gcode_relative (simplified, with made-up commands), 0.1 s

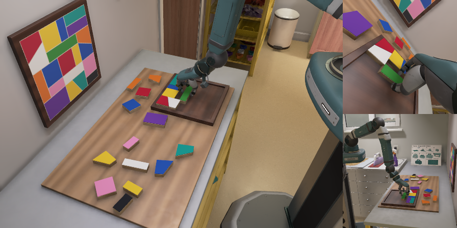R 472 -310 43, -6 -15 -99, 90 -43 1, 16, tips 16 26 123, 16 68 125, 6 45 65. Base. Camera 492 621 746, 3 -75 -66, -100 -5 0

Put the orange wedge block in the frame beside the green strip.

G91 G1 X-0.7 Y0.8 Z0.1 A-1.0 B-1.0 C0.5 S18.3
M100 (thumb) 0.0 0.0 1.0
M100 (index) 0.0 1.9 1.0
M100 (middle) 0.0 1.0 2.0
